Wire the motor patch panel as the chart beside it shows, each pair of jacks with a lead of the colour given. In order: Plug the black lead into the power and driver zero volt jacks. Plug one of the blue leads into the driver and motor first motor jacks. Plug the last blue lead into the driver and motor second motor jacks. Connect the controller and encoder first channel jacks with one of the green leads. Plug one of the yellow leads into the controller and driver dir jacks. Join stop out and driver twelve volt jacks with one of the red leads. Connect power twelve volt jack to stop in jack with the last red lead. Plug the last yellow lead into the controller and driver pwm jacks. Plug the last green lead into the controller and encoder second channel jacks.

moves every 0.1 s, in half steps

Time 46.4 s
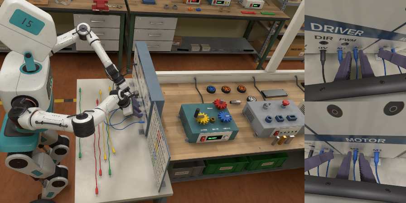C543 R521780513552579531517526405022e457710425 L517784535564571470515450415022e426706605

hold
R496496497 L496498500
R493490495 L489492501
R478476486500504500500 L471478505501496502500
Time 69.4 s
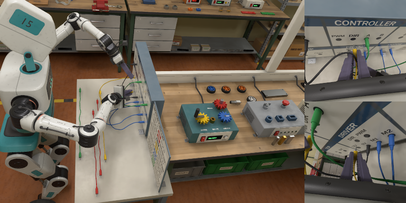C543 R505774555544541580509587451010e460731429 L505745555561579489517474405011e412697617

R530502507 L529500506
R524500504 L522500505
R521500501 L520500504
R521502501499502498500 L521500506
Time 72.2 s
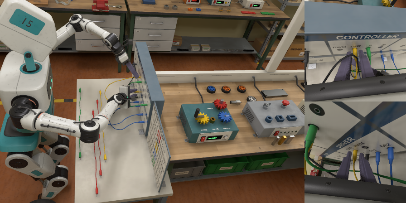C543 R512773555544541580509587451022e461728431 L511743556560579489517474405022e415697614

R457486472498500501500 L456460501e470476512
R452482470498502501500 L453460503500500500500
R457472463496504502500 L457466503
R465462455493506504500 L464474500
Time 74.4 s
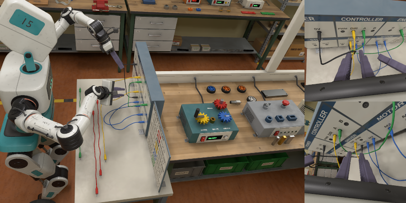C543 R492750526551552568497581441022e447707406 L487729556554583488517475405022e403691620

R469496477 L443518492499506525500e494494501
R466496477 L437518491498506528500
R466496477 L437516489498506528500
R468496476499502503500 L438518492499504525500
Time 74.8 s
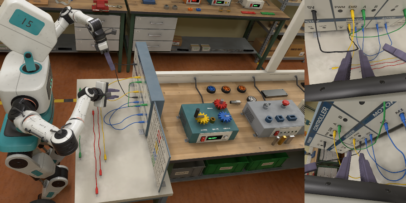C543 R484749520552552568497581441022e443708400 L473733554537592485518477404022e402690621

R477498471495506504500e480486483 L450514498502498521500
R485500465492512506500 L462510503503490516500
R496504460488518508500 L478506511506478508500
R504506454483524511500 L490506516509470505500
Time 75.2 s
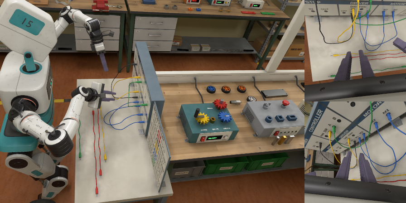C543 R481749513555558560488577438022e439705397 L465735555527596490528482406022e401689620

R506510439481528511500 L494510510510466502500e499474480
R503516425482528513500 L493520499511466499500
R500522409480528514500 L491528482513466498500
R500526395479528512500e470498470 L491536473511466499500
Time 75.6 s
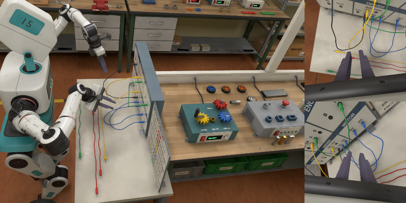C543 R481752496559570539467566432022e436702395 L463739555528596505552489415022e403683614

R497530390479528512500e466502468 L488542470511466499500
R495530389480528514500e468512467 L487542469511464499500
R494530387480530514500e471518468 L486542467510464497500
R495528386481530511500e470518470 L488542466510466497500
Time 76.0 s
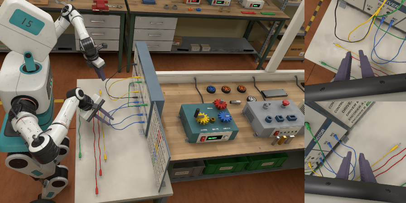C543 R480759472557580516446551433022e428704387 L460749548525595521573495432022e410678602

R495528389479528512500e472522471 L486542467511466499500
R494528387479528512500e472522476 L486542467511466499500
R494528387480530514500 L486542467511466499500
R492526388480530514500 L484542468509466500500
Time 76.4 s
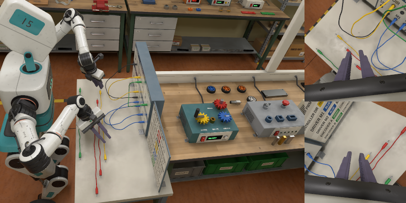C543 R478765447550586492428536441022e421710381 L457758541519592535588500453022e417676585

R492528388479528512500 L484542468508466498500
R492526388479528512500 L486542467510466497500
R492524388479528512500 L485540465511466499500
R492526388479530512500 L483542466511464499500e520522423
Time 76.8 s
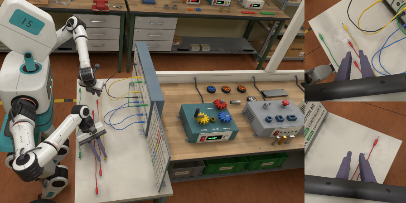C543 R476770422537588470414521454022e415717376 L453768533509588546598501478022e423680568

R491530395479530512500 L484546468511466499500e518526427
R491534409479528512500 L486548471510466497500e523538438
R492546433479526512500 L489554481510468497500e532554460
R493554459483524511500 L493560490508470498500e539570479
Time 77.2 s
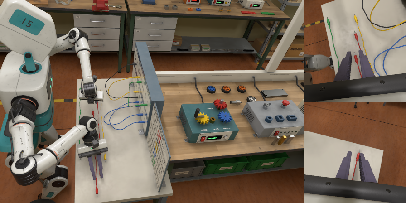C543 R474778402520585451404506471022e415720376 L450778527497584554600500505022e429689554

R495546480486520507500e537484520 L496550497506478499500e532564493
R497532495491512504500 L497534499504486500500
R500514500496506502500 L498518501
hold
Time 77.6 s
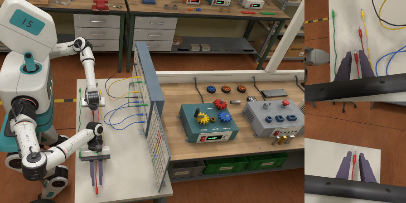C543 R473786400510582444402500482022e421718379 L449787527490582557598500518022e433698553

hold
hold
R499522498 L500522500
R498546496 L500544500e514534502
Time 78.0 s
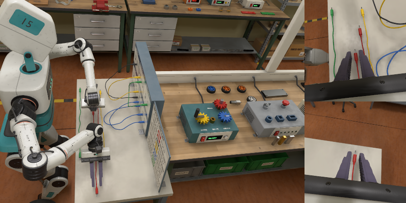C543 R473789400511582444402500482022e421718379 L449790527490582556598500517022e434699552

R498558496 L500558500500498500500e521552506
R499558498e508520503 L501558502e516546501
R499540498e504520500 L501540502e507526496
R499520498 L500518500e504512498
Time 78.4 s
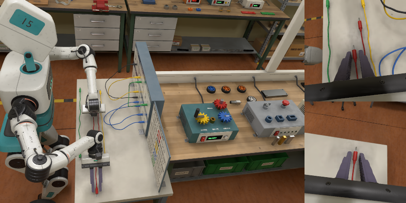C543 R473800399510582444402500482022e423722380 L450800527490582557598500518022e437708552

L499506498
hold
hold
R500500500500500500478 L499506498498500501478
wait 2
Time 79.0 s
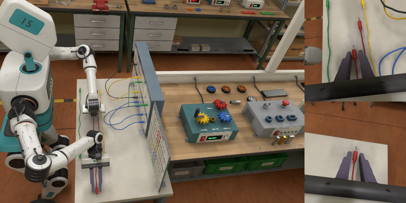C543 R473800399511582444402500482019e423722380 L450800527490582557598499518012e437709552

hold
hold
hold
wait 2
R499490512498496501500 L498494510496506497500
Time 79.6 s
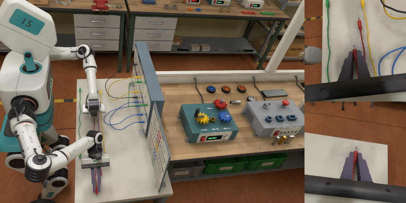C543 R473800399511582444402500481011e423722380 L450800527490582556598499518011e437709552

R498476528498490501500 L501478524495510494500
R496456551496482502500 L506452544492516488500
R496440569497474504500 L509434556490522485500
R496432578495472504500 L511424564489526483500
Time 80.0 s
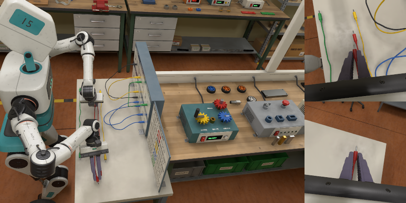C543 R472789412519581444406498466012e427718382 L451789538507586551599490503011e434697565

R495430580495470504500 L510422566488526484500
R494430583495470504500 L510420566488526484500
R495430585495470504500e537436553 L510420566489526483500
R495430585495470503500e530420561 L511420568489528483500
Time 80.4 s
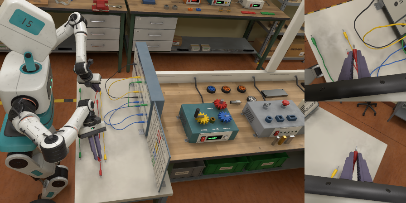C543 R471773430530579447417494445011e436707392 L454771552529588538596476484011e421683591

R494430583495470503500e517410567 L508418567489528481500
R492430584495470504500e505408569 L508418567489526481500
R494430583495470504500e493414568 L509418564489526481500
R495434580497470504500e480418563 L510422562489524483500
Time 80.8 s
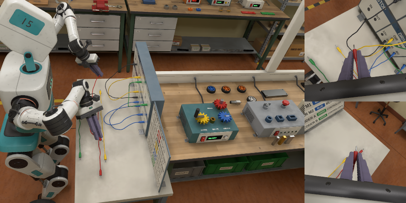C543 R469757449540578452432489427011e437687407 L456752567548585520586460467010e397684619

R494438574497474504500e482436554 L509428558490522485500
R496452555497480504500e492464538 L506444544494518487500
R500472536498486501500 L504466527496512491500
R502488517500494500500 L503484512
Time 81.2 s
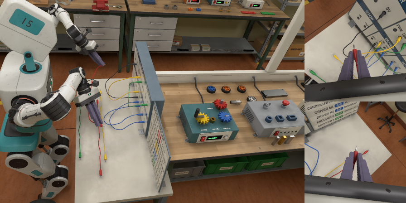C543 R469748460545578456443487419011e435678417 L457742575557582509577451460010e381693632

hold
hold
hold
L500500500
hold
